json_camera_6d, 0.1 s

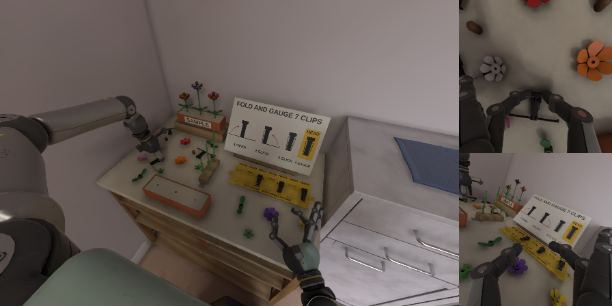R 171 195 550, -17 -70 69, 87 -44 -24, 44, tips 0 -31 145, 23 101 131, 0 30 147, -23 103 129. L -338 19 865, 7 56 83, 71 55 -43, 17, tips 0 20 144, 23 -99 133, 0 -14 146, -23 -96 135. Base. Head 23 44. Camera 1416, 0 -72 -70
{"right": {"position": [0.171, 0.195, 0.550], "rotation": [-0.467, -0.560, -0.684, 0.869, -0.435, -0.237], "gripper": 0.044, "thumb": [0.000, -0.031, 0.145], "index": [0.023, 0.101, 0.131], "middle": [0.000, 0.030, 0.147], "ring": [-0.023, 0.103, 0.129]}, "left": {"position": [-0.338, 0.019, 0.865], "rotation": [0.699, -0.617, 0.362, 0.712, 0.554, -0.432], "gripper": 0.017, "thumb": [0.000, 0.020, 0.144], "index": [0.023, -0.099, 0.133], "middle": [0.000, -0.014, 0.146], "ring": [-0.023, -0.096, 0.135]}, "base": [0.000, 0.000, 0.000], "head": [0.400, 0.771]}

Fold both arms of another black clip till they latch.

{"right": {"position": [0.170, 0.195, 0.551], "rotation": [-0.466, -0.561, -0.684, 0.869, -0.435, -0.236], "gripper": 0.044, "thumb": [0.000, -0.032, 0.145], "index": [0.023, 0.103, 0.129], "middle": [0.000, 0.030, 0.147], "ring": [-0.023, 0.102, 0.129]}, "left": {"position": [-0.333, 0.019, 0.869], "rotation": [0.700, -0.615, 0.362, 0.712, 0.559, -0.425], "gripper": 0.002, "thumb": [0.000, 0.009, 0.141], "index": [0.023, -0.092, 0.138], "middle": [0.000, 0.001, 0.140], "ring": [-0.023, -0.091, 0.138]}, "base": [0.000, 0.000, 0.000], "head": [0.400, 0.771]}
